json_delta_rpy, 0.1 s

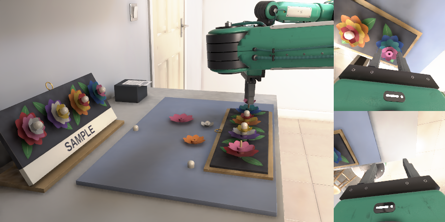R 400 -425 166, 0 0 -100, 0 -100 0, 72. L 433 -170 89, 0 1 -100, 26 -97 -1, 41. Base. Camera 390 943 418, 28 -90 -33, -96 -29 -2

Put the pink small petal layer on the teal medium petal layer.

{"left": {"position": {"x": -0.1, "y": 0.0, "z": -3.1}, "grip": 0.34}}
